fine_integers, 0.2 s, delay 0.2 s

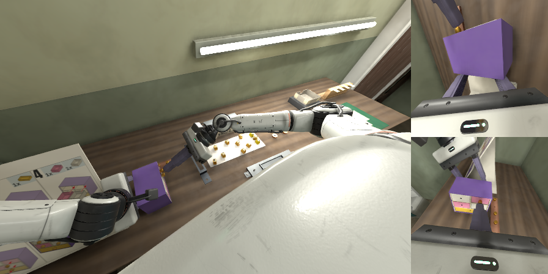R 415 -61 86, 11 84 -53, 99 -13 0, 0. L 416 70 56, 52 -7 -85, -85 12 -52, 70. Base. Camera 134 -43 552, 54 -36 -76, -55 -84 0
41492,-6060,8628,-17274,-15170,-9600,0,41616,7025,5637,-17861,20563,-5758,7004,0,0,0

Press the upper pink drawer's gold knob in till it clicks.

41749,-4202,8587,-17275,-15172,-9598,27,41622,7033,5600,-17868,20568,-5748,6995,-2,-6,-1
